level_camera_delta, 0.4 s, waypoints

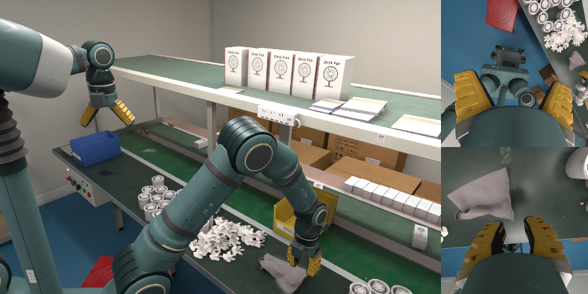R 242 689 690, 0 100 0, 75 0 -66, 33. L -323 298 831, 0 100 0, 100 0 1, 87. Camera 796, 0 40 91, 100 0 0

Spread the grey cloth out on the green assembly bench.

R490510515500467500510 L500499500500500500501
